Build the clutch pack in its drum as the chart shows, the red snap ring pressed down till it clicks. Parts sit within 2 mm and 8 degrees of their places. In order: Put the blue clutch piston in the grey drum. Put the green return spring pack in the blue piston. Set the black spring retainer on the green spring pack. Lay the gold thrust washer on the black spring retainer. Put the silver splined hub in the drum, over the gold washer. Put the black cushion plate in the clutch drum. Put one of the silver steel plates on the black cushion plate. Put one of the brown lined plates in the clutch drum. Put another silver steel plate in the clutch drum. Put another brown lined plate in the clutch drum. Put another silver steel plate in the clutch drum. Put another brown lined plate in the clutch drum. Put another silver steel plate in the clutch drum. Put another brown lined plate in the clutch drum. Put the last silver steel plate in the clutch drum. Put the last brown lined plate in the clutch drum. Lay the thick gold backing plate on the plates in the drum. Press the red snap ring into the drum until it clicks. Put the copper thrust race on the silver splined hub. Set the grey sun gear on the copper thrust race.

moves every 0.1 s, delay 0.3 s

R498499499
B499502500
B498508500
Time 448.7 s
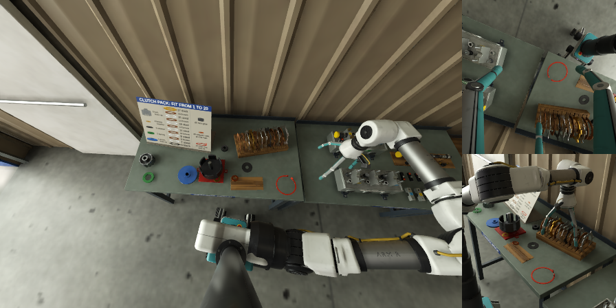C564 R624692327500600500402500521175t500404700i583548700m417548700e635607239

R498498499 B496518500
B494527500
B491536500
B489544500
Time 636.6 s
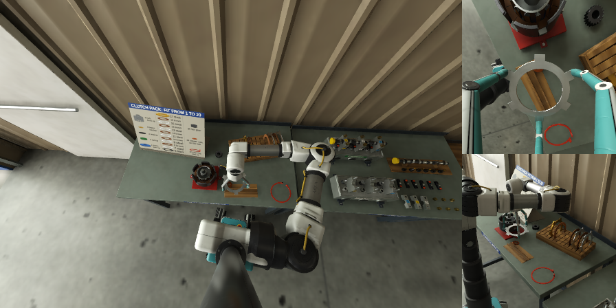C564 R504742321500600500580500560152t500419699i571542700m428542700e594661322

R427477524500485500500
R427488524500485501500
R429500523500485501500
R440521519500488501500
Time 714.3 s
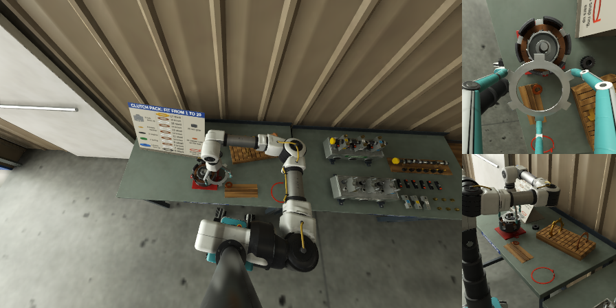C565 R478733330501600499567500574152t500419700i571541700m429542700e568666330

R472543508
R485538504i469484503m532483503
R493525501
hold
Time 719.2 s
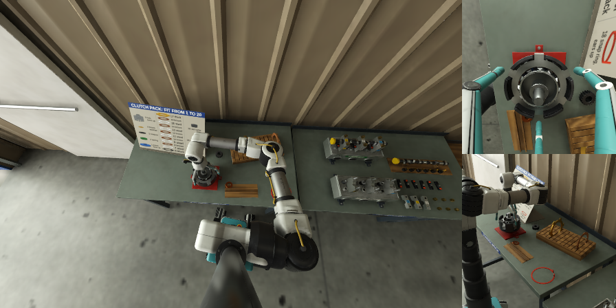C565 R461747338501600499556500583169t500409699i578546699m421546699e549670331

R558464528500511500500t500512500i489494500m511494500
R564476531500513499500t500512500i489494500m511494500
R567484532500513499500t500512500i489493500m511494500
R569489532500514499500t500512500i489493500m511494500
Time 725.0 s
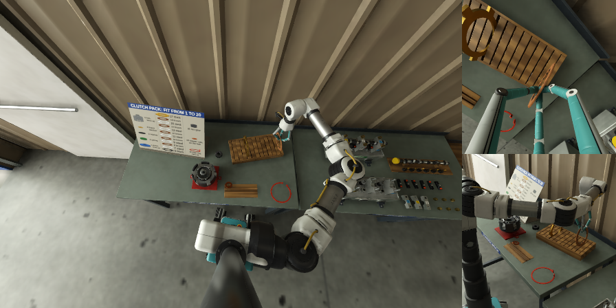C565 R581734383500600501599499516000t500496698i502501698m496503698e622660300

R448504440499503500500
R442505445499504500500
R438505449499504500500
R437505450499504500500
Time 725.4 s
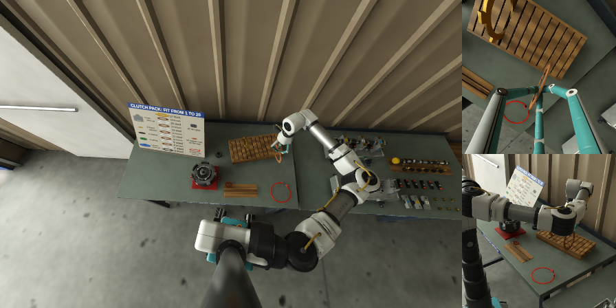C564 R573734364501600501599499513000t500496698i502501699m496503698e627661294

R436504451499504500500
R436504451499504500500
R436504451500504501500
R436505451500504501500e473509526
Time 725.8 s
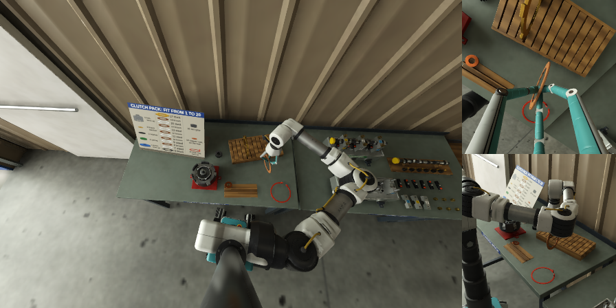C564 R556736349501600500600499509000t500496698i502500698m496504698e626664295

R436505451500504501500
R436505451500504500500
R436505452500504500500
R442509456499504500500
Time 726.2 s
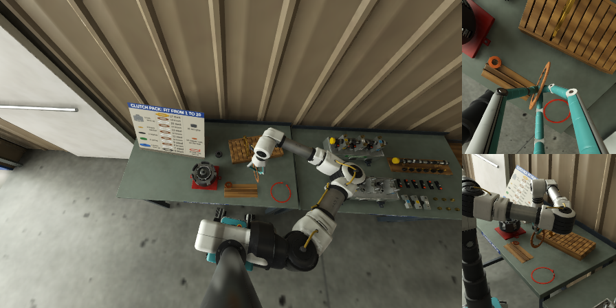C564 R535738333501600500600499505000t500496698i502500698m496504698e616667306

R452517463
R466522473
R480523484500501501500
R491518492
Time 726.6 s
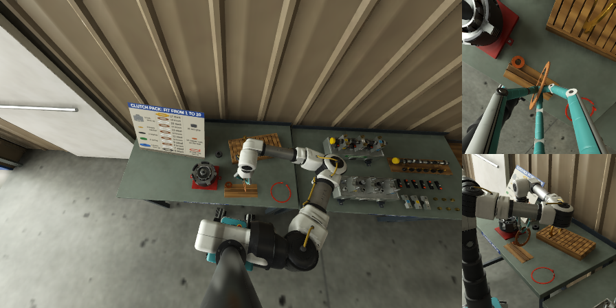C564 R518740320501600500600499501000t500496698i502499698m496504698e606670314

R497511496
hold
hold
hold
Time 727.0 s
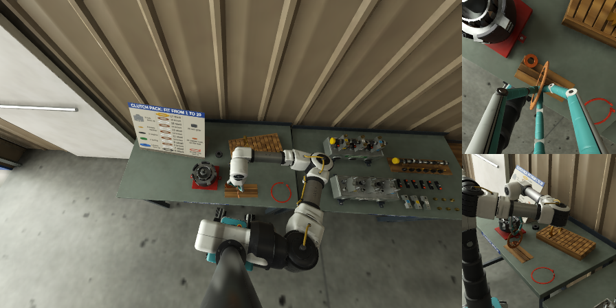C565 R511747314500600500600500500000t500496698i503500698m496504698e599676317

hold
hold
hold
R506499500t500501500i499501499m501497499
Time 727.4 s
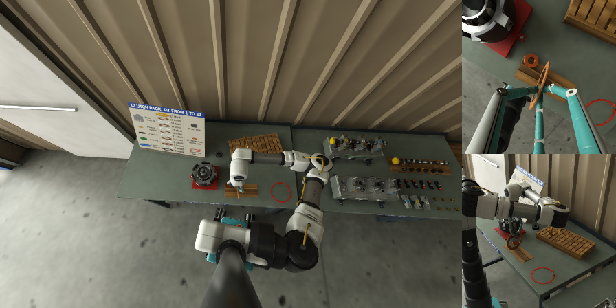C565 R511748313500600500600500499000t500496698i503500698m496504698e599677317

R513499500t500498501i503503501m498500501
R520499499t500492501i508505501m493503501
R523500499i507505501
R525501499t500495500
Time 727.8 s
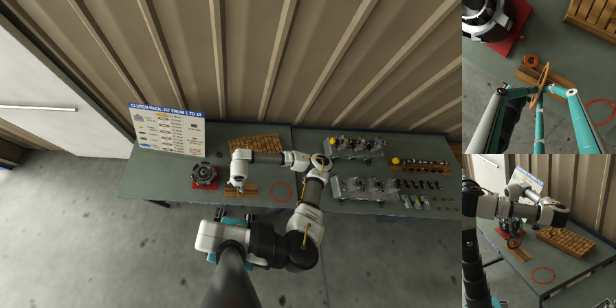C565 R511748314500600500600500499000t500495699i503501698m496504698e601676316

R526502499500500499500i502502500
R529504499m499500500
R532508499
R535515499
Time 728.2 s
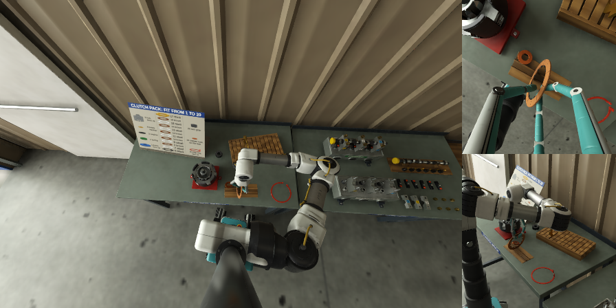C564 R518748314500600500600500500012t500487699i511506700m489507699e608675311

R537522499
R536529499
R533533499
R528538499
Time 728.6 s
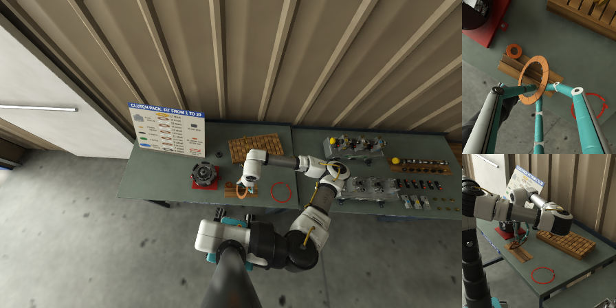C564 R528751314500600500600500499013t500487699i511507700m489507699e617675303

R523540500i500499500
R517537499
R511530499t500498500i503500500m497501500
R506519499t500491500i508504500m492504500
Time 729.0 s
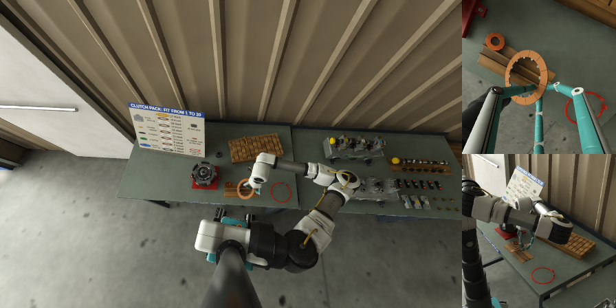C564 R537760314500600500600500499014t500486700i511507700m489507699e623677296

Rt500490500i510505500
Rt500494500i509505499m495503500
Rt500499500i502502500
Ri499500500
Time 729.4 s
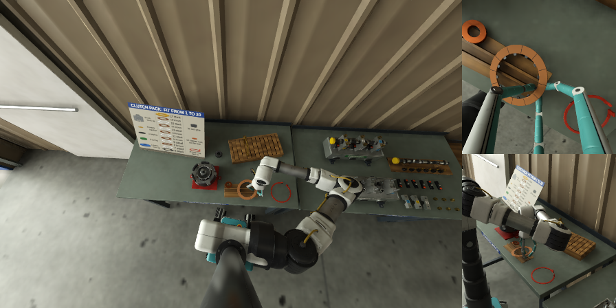C564 R541770314500600500600500499022t500483700i515508700m485508699e625681291

R498498499i497499500
R495490499
R492483499500499500500t500497500i502501500m497502500e499490506
R485483500500495500500t500492500i507504500m492504500e494492512
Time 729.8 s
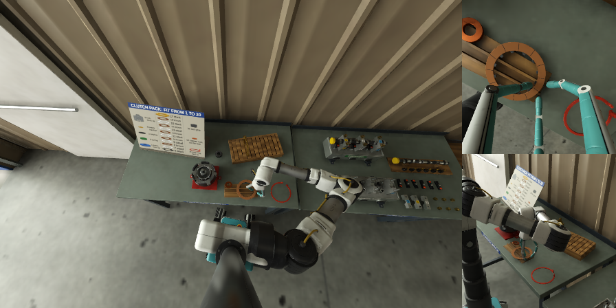C564 R542771314500600500600500499034t500477700i522513700m480511700e625681291

R479489500500490500500t500487500i512506500m488507500
R474496499500485500500t500484500i514508500m486508500
R472500499500481500500t500483500i515508500m486509500
R472501499500480500500t500483500i515509500m485509500
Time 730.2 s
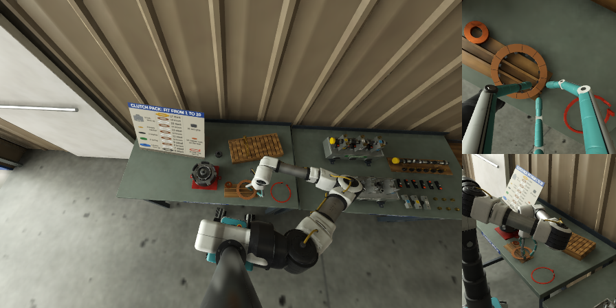C564 R540767314500600500600500502045t500471700i525515699m475514700e623679294

R473501499500480500500t500484500i515509500m485509500
R477501499500483500500t500484500i515509500m485508500
R481501499500486500500t500484500i515508500m485508500
Rt500484500i515508500m485508500
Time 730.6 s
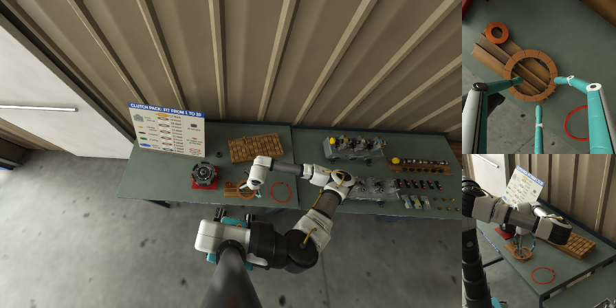C564 R533767314500600500598500517084t500451700i542524700m459524700e619680300

Rt500485500i513508500m487508500
hold
hold
hold
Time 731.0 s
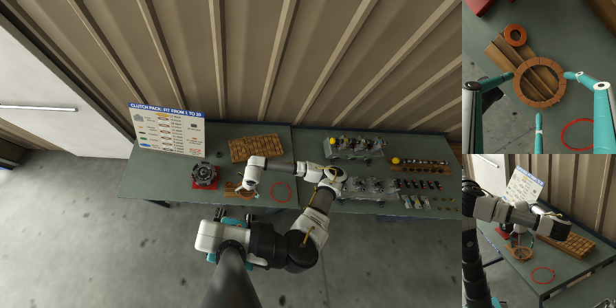C564 R527768314500600500594500533129t500429700i562535700m439535700e614681304

hold
R498501501500497500500
R498504502500495500500
R498508503500492500500
R498512503500492500500
R499513502
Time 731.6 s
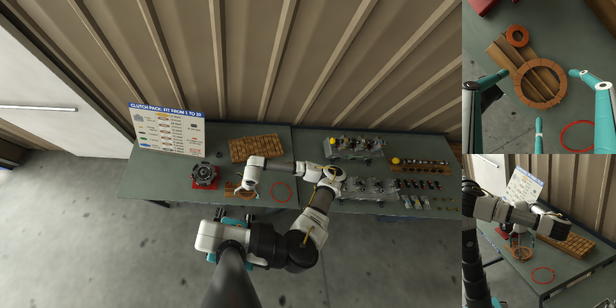C564 R527768314500600500594500535147t500420700i569540700m431540700e613681305

R499513502500496500500
R499509501
hold
R499502499
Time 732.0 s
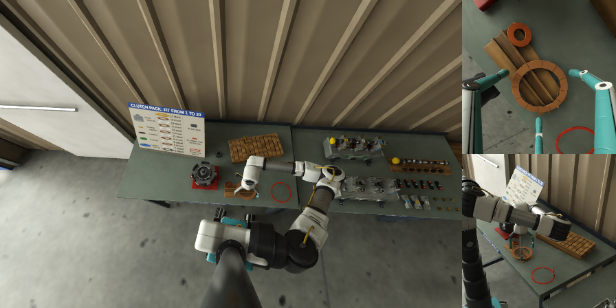C564 R526771315500600500591500542147t500420700i569540700m431540700e613682305

Rt500501500i499499500m501499500
Rt500507500i494496500m506496500
Rt500511500i491494500m509495500
Rt500511500i491495500m509495500
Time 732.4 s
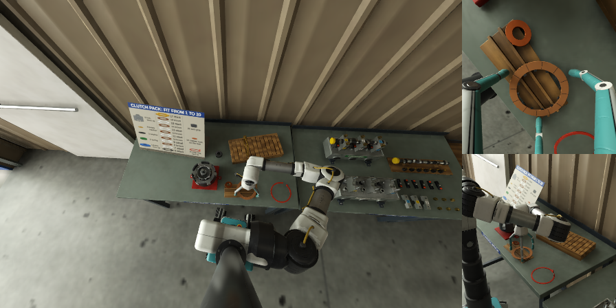C564 R526774315500600500590500543147t500420700i569540700m431540700e612683304

Rt500503500i495498500m504498500
Rt500504501i492496501m508495501
R499497499
R498489499t500507500i491494501m510494501
